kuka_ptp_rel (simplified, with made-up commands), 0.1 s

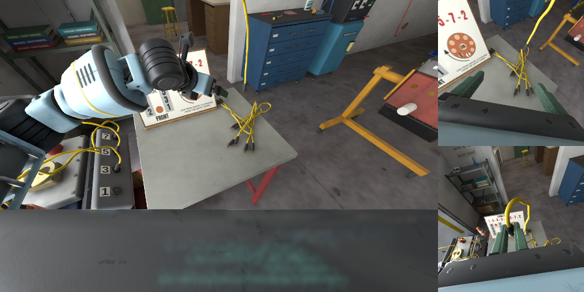R joints 150 18 -91 58 106 -67 19, 574 -63 1559, 75 42 -51, 49 -87 -1, 14. L joints 94 30 -72 108 50 -70 49, 559 33 1151, 67 -38 -64, -49 -87 0, 110. Torso joints 498. Base. Head 0 52. Camera 115 0 1416, 62 0 -79, 0 -100 0

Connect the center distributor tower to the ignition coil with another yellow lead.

R: PTP_REL {A1 0.66, A2 -0.84, A3 -1.12, A4 -0.18, A5 0.87, A6 0.54, A7 0.56}
R: GRIP(0.0)
L: PTP_REL {A1 0.05, A2 -0.76, A3 -1.35, A4 -1.98, A5 -0.39, A6 1.73, A7 -0.12}
